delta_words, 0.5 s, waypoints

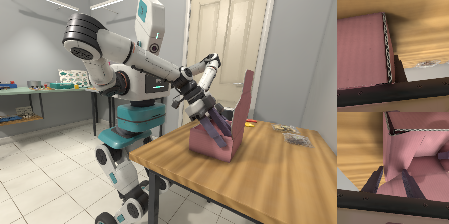R 207 211 516, 62 77 -15, 54 -28 79, 55. L 324 259 687, 64 63 -44, 56 0 83, 9. Base. Camera 1090, 1 24 97, 100 -5 0

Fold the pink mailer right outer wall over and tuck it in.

R right 4 down 30 away 3 tipnear 19 cw 2 tipright 3 close 1 L right 2 down 7 near 1 tipnear 1 tipright 1 close 1 B500500500
